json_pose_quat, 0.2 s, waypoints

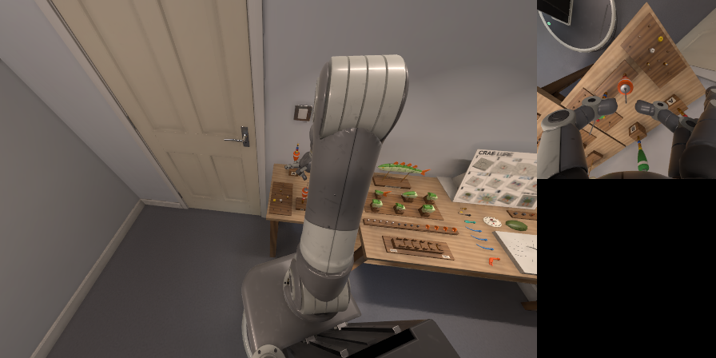R 465 -197 208, 3 1 -100, 95 32 3, 26, tips 0 -26 158, 30 124 157, 0 23 160, -30 124 158. Camera 14 134 871, 61 -18 -77, -29 -96 0
{"arm": {"position": [0.465, -0.197, 0.208], "rotation": [0.009, 0.584, 0.812, 0.013], "gripper": 0.026, "thumb": [0.000, -0.026, 0.158], "index": [0.030, 0.124, 0.157], "middle": [0.000, 0.023, 0.160], "ring": [-0.030, 0.124, 0.158]}}

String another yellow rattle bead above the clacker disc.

{"arm": {"position": [0.469, -0.191, 0.235], "rotation": [0.010, 0.589, 0.808, 0.013], "gripper": 0.017, "thumb": [0.000, -0.021, 0.155], "index": [0.030, 0.122, 0.159], "middle": [0.000, 0.015, 0.156], "ring": [-0.030, 0.122, 0.159]}}
